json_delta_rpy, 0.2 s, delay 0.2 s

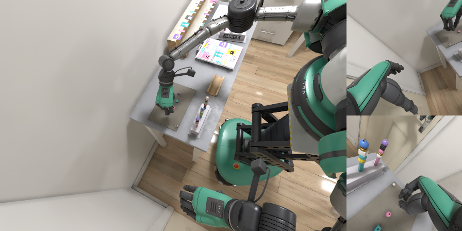R 550 25 875, 1 1 -100, -6 100 1, 3, tips 15 37 124, 24 54 125, 7 56 125, -10 41 57, -21 40 52. L 356 347 1016, 0 0 -100, -100 0 0, 96, tips 15 12 123, 21 -106 124, 4 -106 125, -13 -107 122, -28 -104 102. Base. Camera 405 320 1537, 17 -36 -92, -97 -22 -10

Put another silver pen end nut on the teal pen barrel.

{"right": {"position": {"x": -11.4, "y": 0.1, "z": 13.1}, "rotation": {"roll": -0.2, "pitch": 0.2, "yaw": 8.2}, "grip": 0.00, "ring": {"ring_x": -0.9, "ring_y": 1.3, "ring_z": -1.1}}}
